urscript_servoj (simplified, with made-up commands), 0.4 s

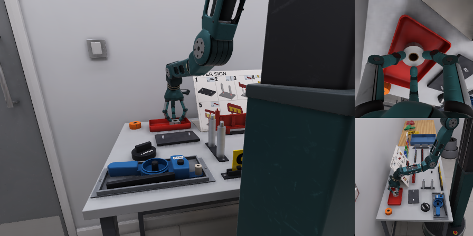R joints -7 15 71 -14 -48 -157, 529 38 45, 0 0 -100, -99 16 0, 41, tips 0 -29 152, 26 15 152, -23 13 151. Torso joints 814. Base. Camera -245 265 273, 92 -29 -27, -31 -95 -3
servoj([-0.1303, 0.2682, 1.2346, -0.2503, -0.8440, -2.7474])
rq_move(184)
set_thumb([0.000, -0.029, 0.152])
set_index([0.026, 0.015, 0.152])
set_middle([-0.023, 0.013, 0.151])
set_torso([0.814])
set_base([0.000, 0.000, 0.0000])

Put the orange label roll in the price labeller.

servoj([-0.1298, 0.2686, 1.2333, -0.2499, -0.8429, -2.7477])
rq_move(165)
set_thumb([0.000, -0.035, 0.153])
set_index([0.030, 0.017, 0.153])
set_middle([-0.029, 0.017, 0.153])
set_base([0.000, 0.000, -0.0005])
